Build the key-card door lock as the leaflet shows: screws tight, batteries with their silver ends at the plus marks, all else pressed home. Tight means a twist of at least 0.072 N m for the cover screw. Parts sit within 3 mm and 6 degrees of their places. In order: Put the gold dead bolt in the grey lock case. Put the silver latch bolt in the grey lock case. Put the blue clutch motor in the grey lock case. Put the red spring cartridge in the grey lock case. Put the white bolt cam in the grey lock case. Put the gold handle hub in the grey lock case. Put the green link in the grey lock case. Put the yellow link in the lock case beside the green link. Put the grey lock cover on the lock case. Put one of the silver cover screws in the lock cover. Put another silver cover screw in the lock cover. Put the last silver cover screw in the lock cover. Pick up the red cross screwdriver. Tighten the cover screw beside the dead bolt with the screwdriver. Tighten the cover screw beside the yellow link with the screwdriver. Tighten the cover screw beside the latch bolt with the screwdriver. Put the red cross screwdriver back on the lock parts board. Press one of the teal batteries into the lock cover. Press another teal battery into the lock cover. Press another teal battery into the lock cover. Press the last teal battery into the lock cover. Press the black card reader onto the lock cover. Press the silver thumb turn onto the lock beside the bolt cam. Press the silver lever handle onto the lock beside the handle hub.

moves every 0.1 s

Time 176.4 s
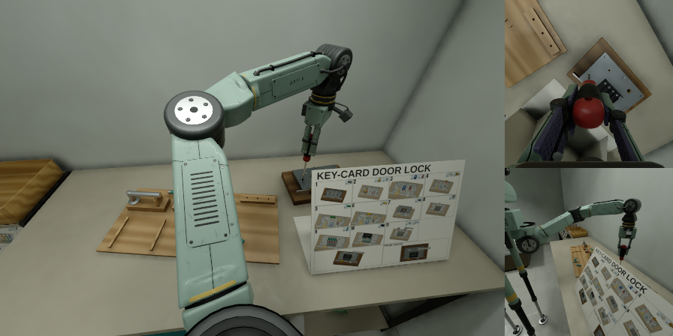C541 R547589381500600500547500588031e476541328

R502500501500442500500
R500504501500463500500
R500505500500490500500
R500504499500523500500
R499503498501548500500e496509503
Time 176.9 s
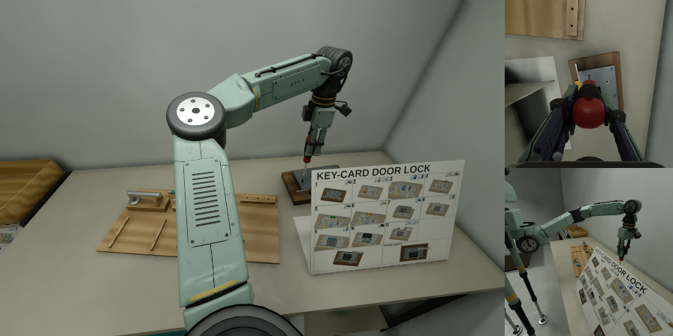C541 R548590382500600500507500600031e476542329

R499502499500559500500
R499502499500562500500e498511504
R498502500500563500500
R498502500500563500500e497505501
R498502500500562500500e499502501
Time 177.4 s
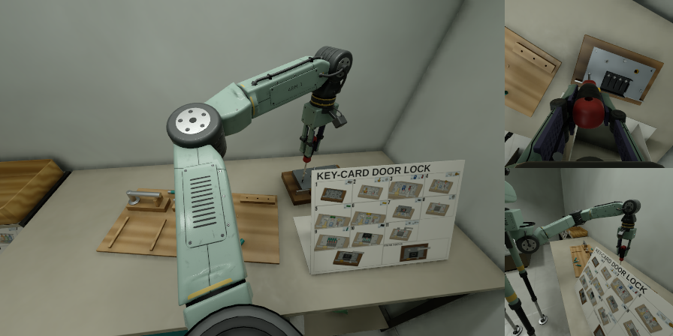C541 R547590381500600500592500539031e475547330

R499502501500562500500
R498502501500563500500e500510504
R498502501500563500500
R499502501500562500500e500509503
R499502502500561500500
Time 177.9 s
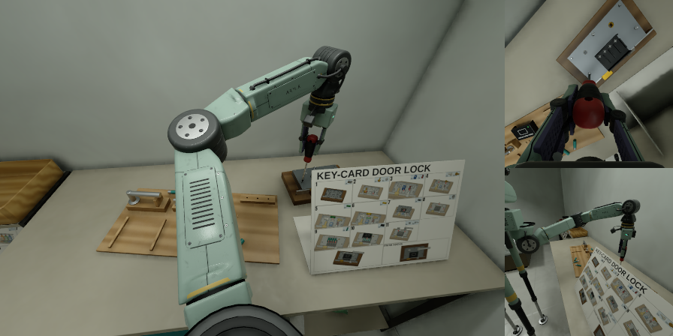C541 R546590381500600501576500435031e474551331

R500502503499563500500e502508503
R500502502500563500500e502503502
R500502502500563500500e501495499
R501502501500562500500
R501502501500562500500e502503502
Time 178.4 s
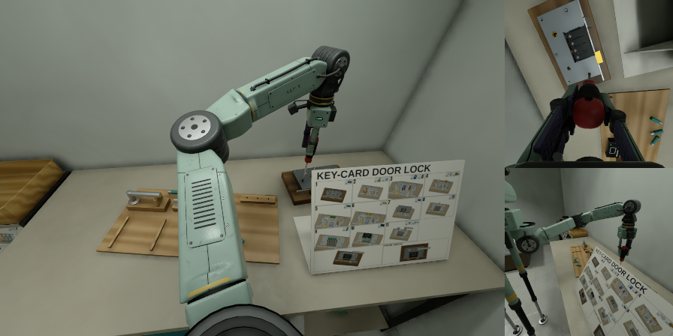C541 R546590382500600500474500403031e475552332

R501502501500563500500
R501502501500563500500e501498500
R501502501500562500500e501495499
R501502500500563500500e501498500
R501502500500558500500
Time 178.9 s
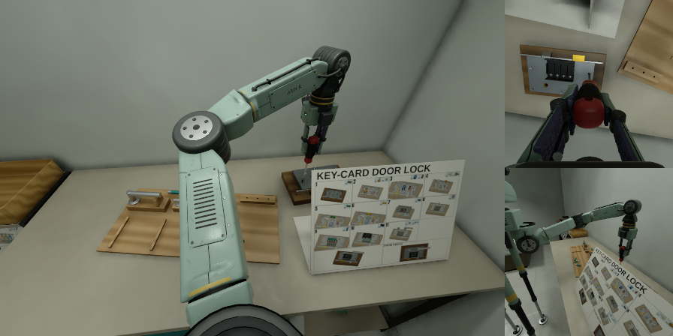C541 R547590383500600500402500482031e476552332

R501502500500538500500
hold
R500502500500503500500
hold
hold
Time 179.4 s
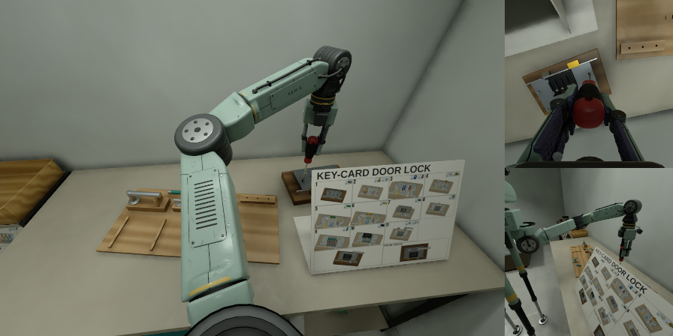C541 R547590382500600500401500516031e476554333

R500499501
R499496500500495500500
R499496501500475500500e500492498
R498497501500452500500e499489497
R499499500500441500500
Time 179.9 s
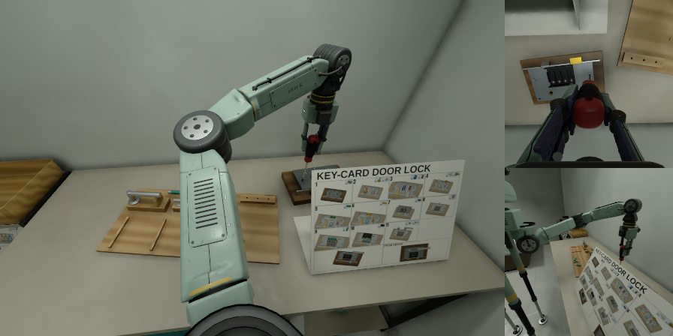C541 R547589383500600500402500482031e476551332

R498500500500438500500e498492497
R498500499500437500500
R499499499500438500500e498490496
R500499498500439500500
R500500498500440500500e499489496
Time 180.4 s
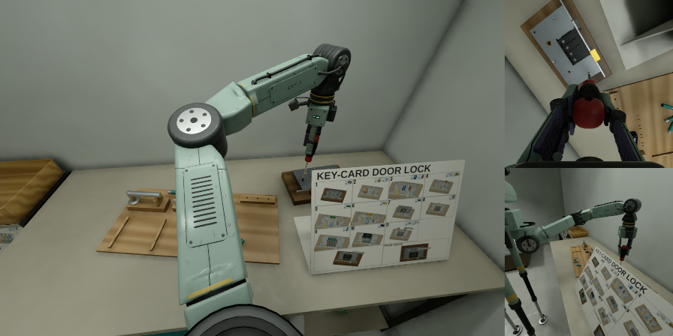C541 R546589382500600500475500403031e475547330

R500500498500440500500
R500499498500438500500e500488495
R501500499500438500500
R500500499500439500500e501488495
R500500498500438499500e499497499
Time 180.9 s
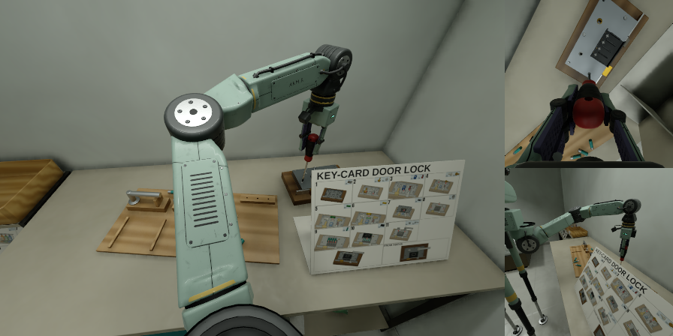C541 R547589381500600500576500435031e475541328

R499499499500438499500
R502500499500439500500
R501499499500438500500e502500501
R502499500500439500500
R502500501500439500500e501503501
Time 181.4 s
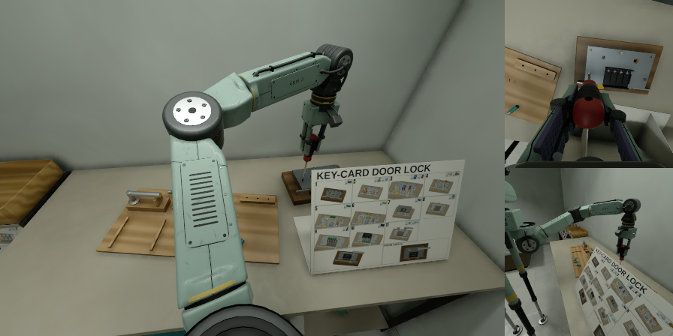C541 R547589381500600500592500540031e475541328

R502500501500437500500
R502500501500438500500
R501499502500438500500e501500500
R501500501500444500500
R500504501500464500500
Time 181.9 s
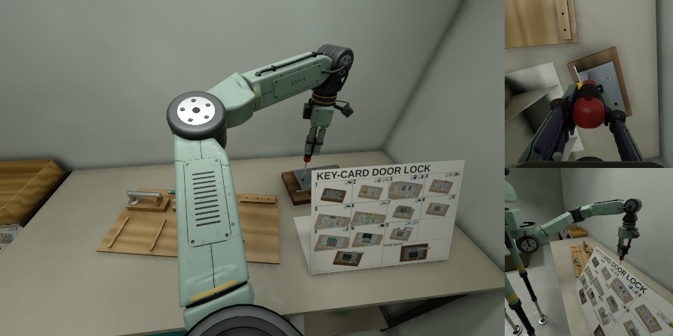C541 R548589382500600500505500600031e476541328

R500505499501490500500
R500504499500522500500
R499503499500547500500
R499502499500559500500e497512504
R499502499500563500500
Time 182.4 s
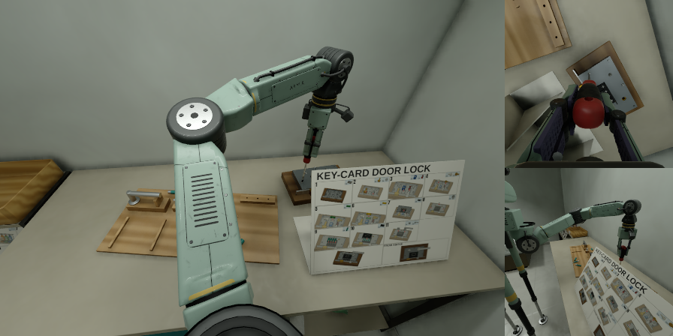C541 R548590381500600500547500588031e475545329

R499502501499562500500e498509502
R498502501499562500500e498504501
R498502500500562500500
R499502500500563500500e498508502
R498502501500563500500
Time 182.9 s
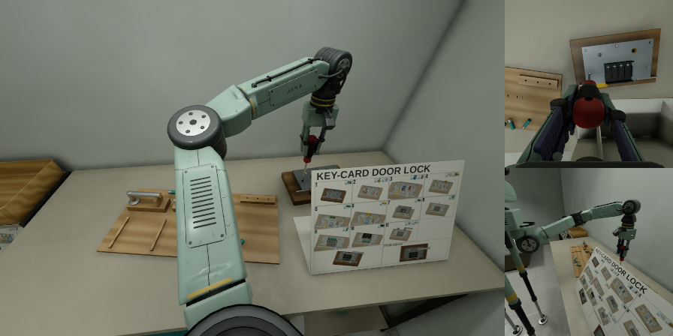C541 R547590381500600500600500496031e475549331

R498502501500563500500e499510503
R499502501500563500500
R499502502500562500500e501508503
R499502502500562500500
R500502502500563500500e500500500
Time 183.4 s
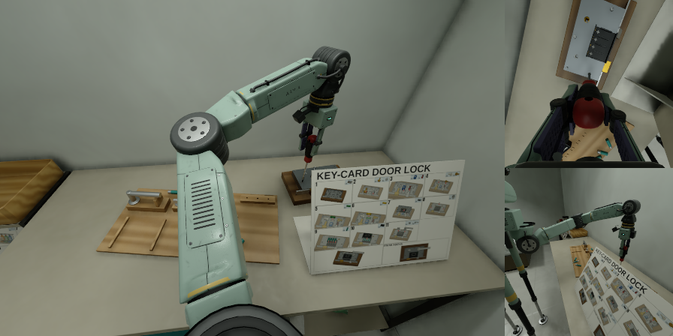C541 R546590382500600500539500408031e475553332

R500502502500562500500e501494499
R500502502500562500500e502499501
R501502502500563500500e502505502
R501502501500562500500
R501502501500562500500e500497499
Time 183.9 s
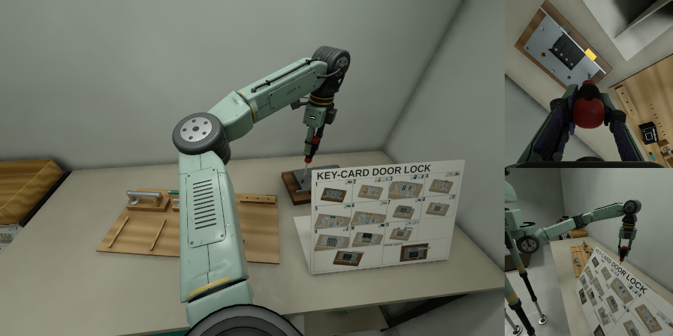C541 R547590383500600500434500425031e476553332

R501502501500563500500e501494499
R501502500500563500500
R503502500500557501500e503506502
R501502500500537500500
R500502500500514500500
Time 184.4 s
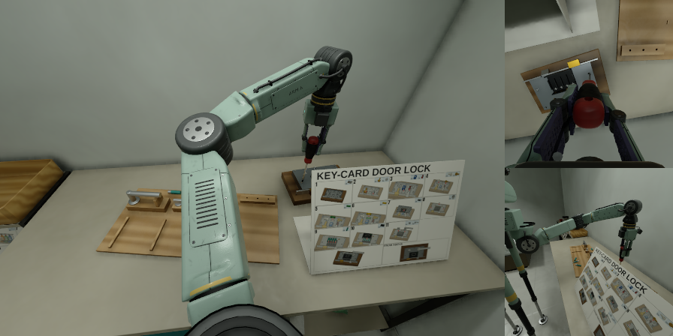C541 R548590383500600500401500514031e476553333

hold
hold
R500499501
R499496501500495500500
R499496501500474500500e500494498
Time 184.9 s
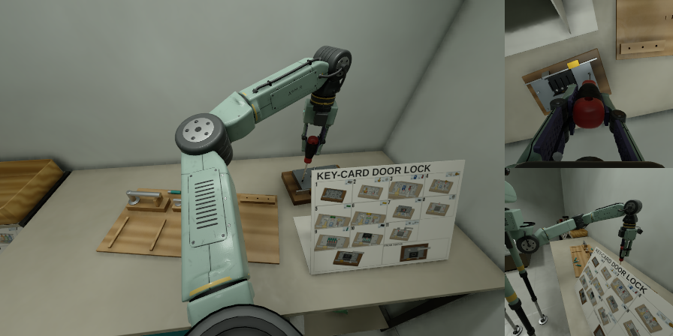C541 R547590383500600500401500514031e476553332

R499497499501452500500e499492498
R498499500500442500500e498492497
R498500500500439500500
R499500499500438500500e498491497
R499500499500439500500
